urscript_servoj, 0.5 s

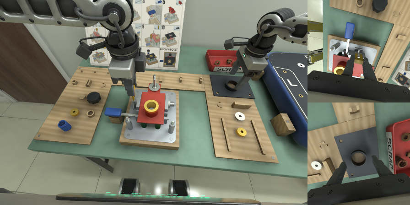R joints 91 51 -104 83 -88 77 -55, 502 -311 48, 0 0 -100, 100 -6 0, 72. L joints 101 30 -100 113 -83 82 -13, 375 74 128, 0 -1 -100, 100 -7 0, 23. Torso joints 377. Base. Head 2 55. Camera 112 2 431, 57 2 -82, 3 -100 0
servoj([1.5824, 0.8900, -1.8078, 1.4475, -1.5353, 1.3438, -0.9593]) # right
rq_move(88) # right
servoj([1.7656, 0.5278, -1.7410, 1.9690, -1.4408, 1.4342, -0.2217]) # left
rq_move(202) # left
set_torso([0.377])
set_base([0.000, 0.000, 0.0000])
set_head([0.0282, 0.9601])

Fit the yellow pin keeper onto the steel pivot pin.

servoj([1.7137, 0.5191, -1.7766, 1.9677, -1.5051, 1.3927, -0.2101]) # left
rq_move(255) # left
set_head([0.0302, 0.9584])
